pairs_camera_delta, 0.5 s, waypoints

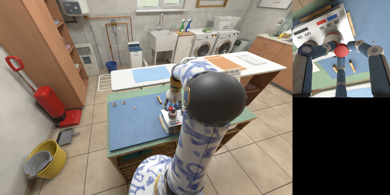R 152 67 674, 0 73 68, -80 -41 44, 28, tips 0 -21 146, 19 11 146, -19 11 146. Base. Camera 685, 0 -73 -68

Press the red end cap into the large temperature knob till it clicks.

position x=+23 y=-9 z=+14 rotation rx=+0.0 ry=+1.1 rz=+1.0 grip=-15 thumb thumb_x=+0 thumb_y=+5 thumb_z=-2 index index_x=-6 index_y=-3 index_z=-3 middle middle_x=+6 middle_y=-3 middle_z=-3 | base forward=+0 left=+0 turn_left=+0.0
